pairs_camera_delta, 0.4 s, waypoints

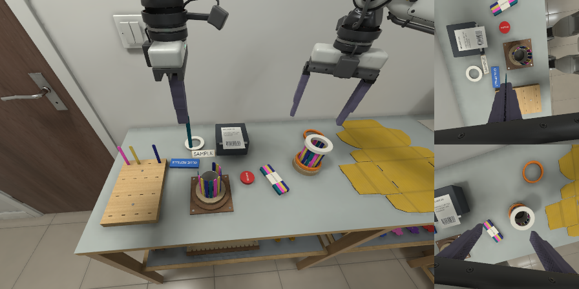R 272 -81 462, 0 70 71, 93 25 -25, 108. L -82 -66 402, -1 70 72, 7 71 -70, 1. Base. Camera 1321, 0 -70 -72

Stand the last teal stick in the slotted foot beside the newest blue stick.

R: position x=+0 y=-1 z=+0 rotation rx=+0.0 ry=+0.0 rz=+0.0 | L: position x=+47 y=+71 z=+43 rotation rx=+0.0 ry=+0.2 rz=-0.3 grip=-1 | base forward=+0 left=+0 turn_left=+0.0
